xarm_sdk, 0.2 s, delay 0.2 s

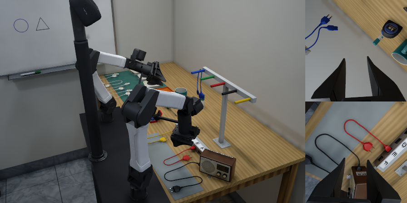R 302 -118 927, 13 15 -98, 75 63 19, 42. L 397 308 1025, 87 -27 -41, -15 64 -76, 42. Camera -144 -1137 1729, 28 84 -47, 94 -33 -3
right.set_servo_cartesian([301.5, -118.4, 927.4, 168.9, -1.7, 130.2])
right.set_gripper_position(476)
left.set_servo_cartesian([397.1, 307.9, 1025.2, -118.3, 30.9, -122.8])
left.set_gripper_position(475)

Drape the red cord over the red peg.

right.set_servo_cartesian([328.9, -80.7, 892.2, 171.8, 15.2, 158.3])
left.set_servo_cartesian([358.7, 350.9, 1017.2, -149.7, 43.7, -156.6])
